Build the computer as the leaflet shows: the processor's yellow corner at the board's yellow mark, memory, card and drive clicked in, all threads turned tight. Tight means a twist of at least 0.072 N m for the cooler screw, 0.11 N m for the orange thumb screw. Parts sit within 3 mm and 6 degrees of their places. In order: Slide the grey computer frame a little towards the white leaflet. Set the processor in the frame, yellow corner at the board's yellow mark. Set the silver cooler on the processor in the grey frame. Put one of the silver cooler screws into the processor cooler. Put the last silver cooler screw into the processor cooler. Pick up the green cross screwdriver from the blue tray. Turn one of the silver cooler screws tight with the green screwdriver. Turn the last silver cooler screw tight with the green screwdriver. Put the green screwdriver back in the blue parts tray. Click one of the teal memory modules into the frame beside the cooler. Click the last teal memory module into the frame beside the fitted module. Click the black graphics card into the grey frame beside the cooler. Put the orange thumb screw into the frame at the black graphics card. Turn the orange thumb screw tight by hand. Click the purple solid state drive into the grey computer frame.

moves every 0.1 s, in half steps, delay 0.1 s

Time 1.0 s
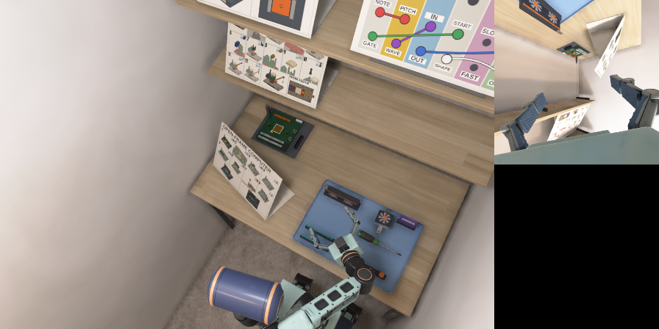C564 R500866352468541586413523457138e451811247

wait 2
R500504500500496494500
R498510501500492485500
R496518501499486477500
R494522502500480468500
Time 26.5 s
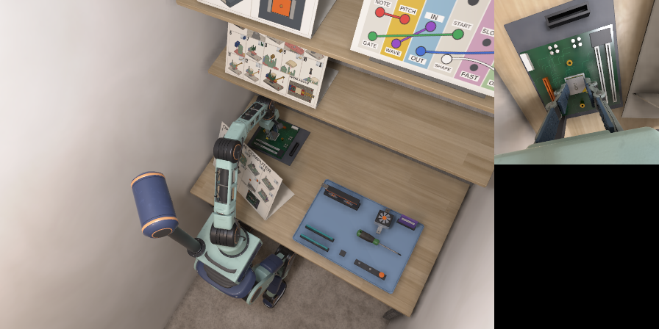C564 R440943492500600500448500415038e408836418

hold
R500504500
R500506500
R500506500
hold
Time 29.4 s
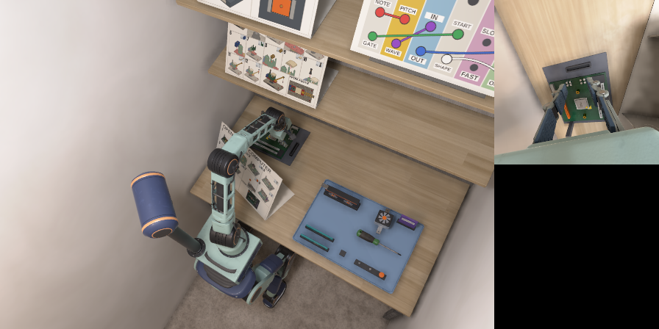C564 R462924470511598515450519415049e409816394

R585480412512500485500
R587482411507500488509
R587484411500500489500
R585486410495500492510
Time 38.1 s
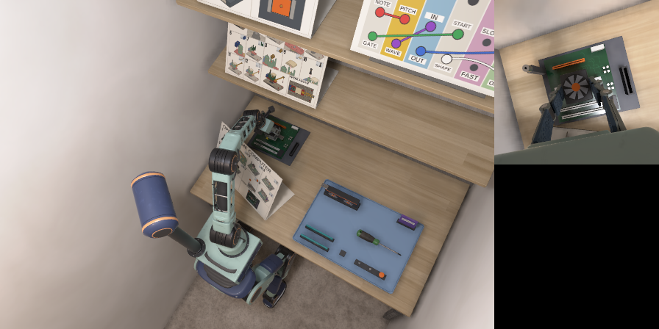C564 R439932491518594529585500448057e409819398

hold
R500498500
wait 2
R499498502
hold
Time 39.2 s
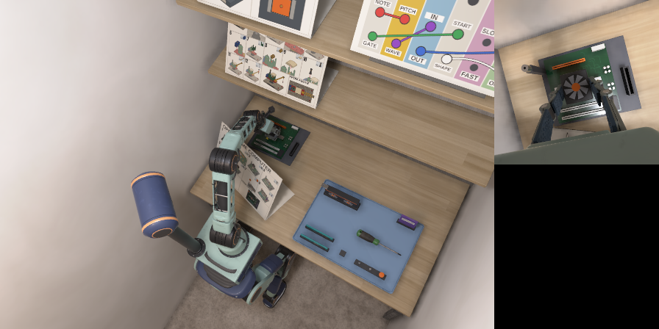C564 R439933492518594529585500448057e409819399

R500506500
hold
R500500500
hold
hold
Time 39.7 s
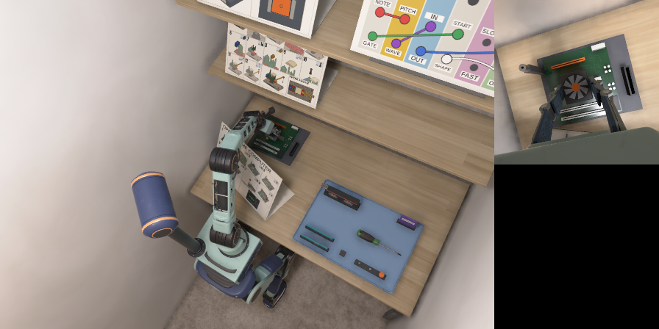C564 R439934492518594529585500448057e409820400

R500500500500500500518
hold
hold
R501500498
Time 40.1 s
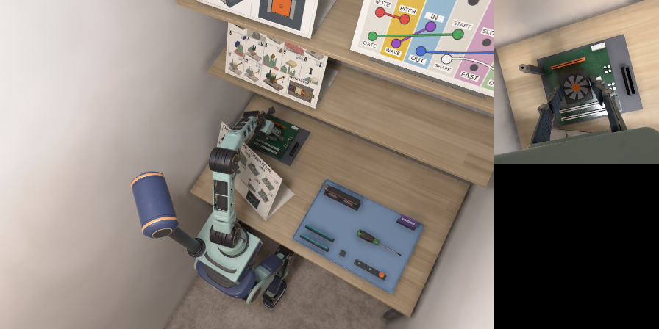C564 R439934492518594529585500448067e409820399

hold
hold
hold
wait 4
R496482494
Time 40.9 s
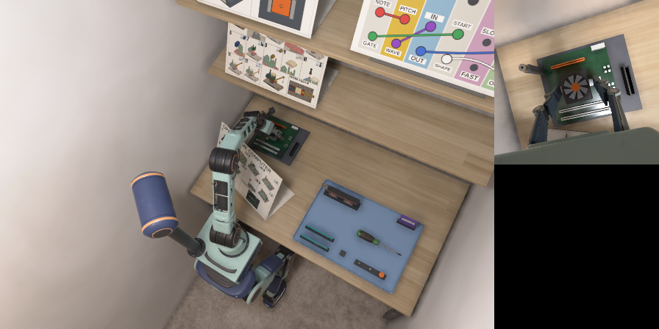C564 R439934491518594529585500448075e409820399

R493464489
R493450489
R495440490
R505426476499502502500
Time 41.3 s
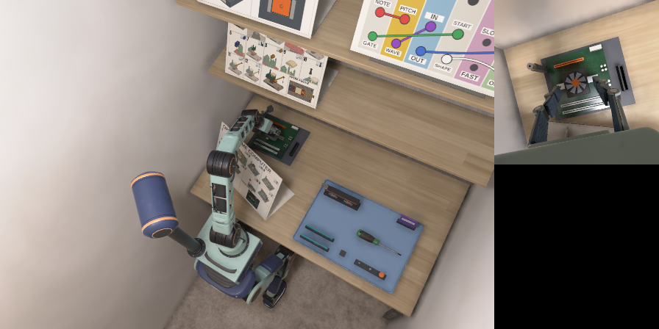C564 R438926489518594529585500448075e408817395

R518418458499506504500
R541434432500512506500
R559458411501516509500
R574474402501520509500
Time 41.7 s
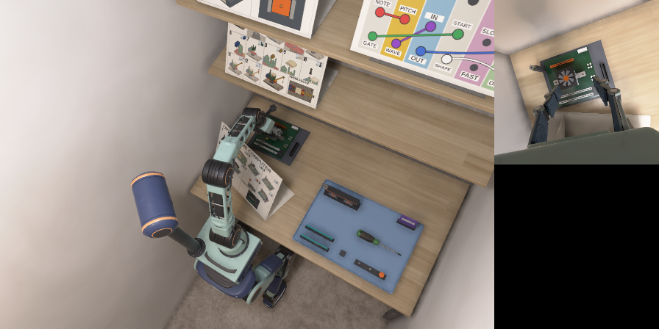C564 R445910478517595528582503442075e406811383

R577486405502522507500
R582492409500526504500
R586496409500528504493
R586500409501530503500
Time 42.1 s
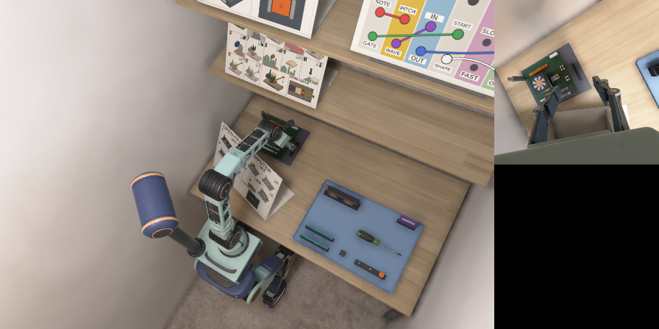C564 R462907457517595527570508429075e406807371

R587502407500530500485
R584504408501532498500
R584508408501534498489
R579510404500534500500
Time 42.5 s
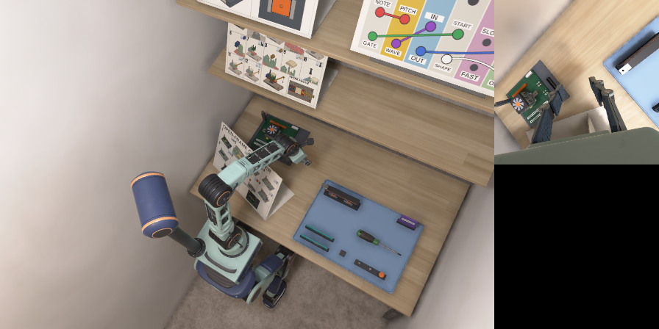C564 R481908437522595524551509414058e406806365

R576510401500536500486
R569512398502536501500
R565514392502536501487
R558516392502536501500
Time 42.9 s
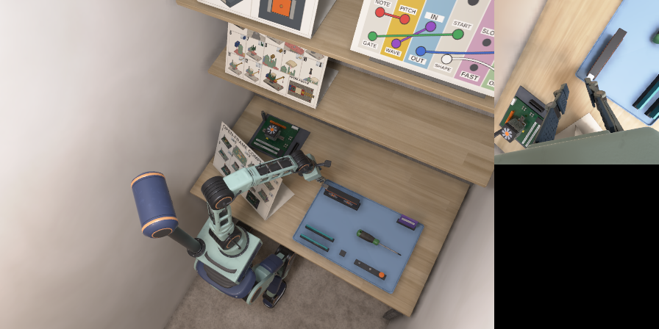C564 R497910414527594518526511404039e408806363

R553516389499536502492
R547518383499536502500
R542520383500534504500
R538522382501534509500
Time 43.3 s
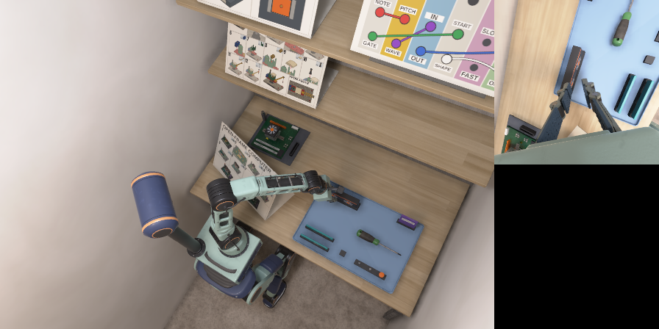C564 R508914389529595512499512401027e412806361

R536524383499532513500
R533526384498530516500
R533528384497530518500
R537530386497528520500
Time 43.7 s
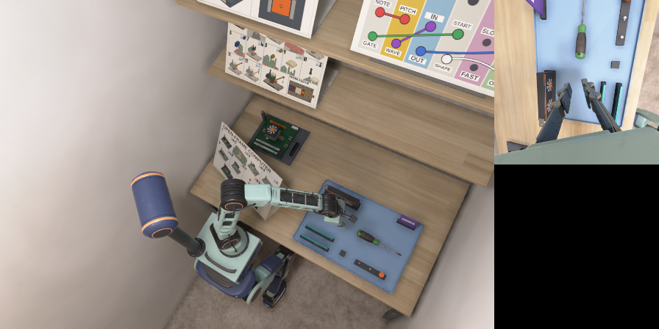C564 R516919363521598506474511404027e422809361

R538534384496526522500
R542540390497522520500
R543546397498520516500
R540552411498518512500
